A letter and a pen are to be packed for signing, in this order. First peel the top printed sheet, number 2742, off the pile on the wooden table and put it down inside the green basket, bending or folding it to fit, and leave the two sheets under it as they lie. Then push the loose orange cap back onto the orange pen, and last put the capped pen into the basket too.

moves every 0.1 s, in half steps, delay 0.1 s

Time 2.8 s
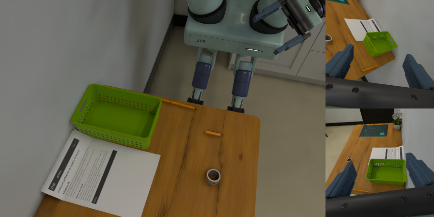C553 R477601442492541409400494506094e531570551 L571625406414535463450459577094e650564484

hold
R498512484502502498500
R496528461506502499500
R494550432512504498500
R491562412515506496497
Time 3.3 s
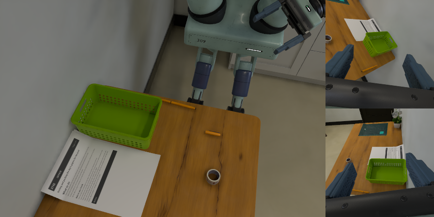C553 R476606436492544411400495507094e527568546 L571625406414535463450459577094e650564484

R489570401517508494500
R489574397517508494500
R489574397517508494500
R489574397517508496500
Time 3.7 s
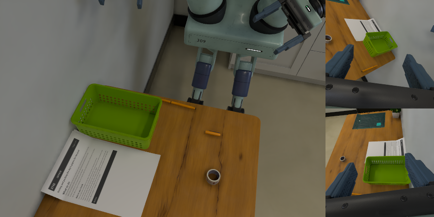C553 R474617420490553416401497510091e519563533 L571625406414535463450459577094e650564484

R489574395517508496500
R489576395517508496497
R490568405515506494500
R490558420513506496500
